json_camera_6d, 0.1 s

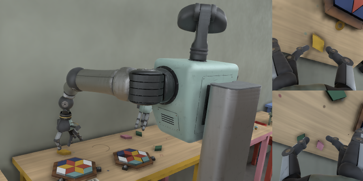R 51 215 1638, -10 97 20, -31 17 -94, 46, tips 0 -33 145, 23 100 131, 0 31 147, -23 101 131. L -378 289 1385, -9 98 19, -51 12 -85, 46, tips 0 33 145, 23 -102 129, 0 -31 147, -23 -102 129. Base. Camera 646, 10 -97 -20
{"right": {"position": [0.051, 0.215, 1.638], "rotation": [0.945, 0.154, -0.288, -0.312, 0.166, -0.936], "gripper": 0.046, "thumb": [0.000, -0.033, 0.145], "index": [0.023, 0.100, 0.131], "middle": [0.000, 0.031, 0.147], "ring": [-0.023, 0.101, 0.131]}, "left": {"position": [-0.378, 0.289, 1.385], "rotation": [0.854, 0.177, -0.490, -0.513, 0.121, -0.850], "gripper": 0.046, "thumb": [0.000, 0.033, 0.145], "index": [0.023, -0.102, 0.129], "middle": [0.000, -0.031, 0.147], "ring": [-0.023, -0.102, 0.129]}, "base": [0.000, 0.000, 0.000]}

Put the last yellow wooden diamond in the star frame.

{"right": {"position": [0.051, 0.216, 1.638], "rotation": [0.945, 0.155, -0.288, -0.312, 0.165, -0.936], "gripper": 0.047, "thumb": [0.000, -0.033, 0.145], "index": [0.023, 0.103, 0.129], "middle": [0.000, 0.031, 0.147], "ring": [-0.023, 0.103, 0.129]}, "left": {"position": [-0.378, 0.297, 1.386], "rotation": [0.853, 0.177, -0.490, -0.513, 0.121, -0.850], "gripper": 0.043, "thumb": [0.000, 0.031, 0.145], "index": [0.023, -0.102, 0.129], "middle": [0.000, -0.028, 0.147], "ring": [-0.023, -0.102, 0.130]}, "base": [0.000, 0.000, 0.000]}
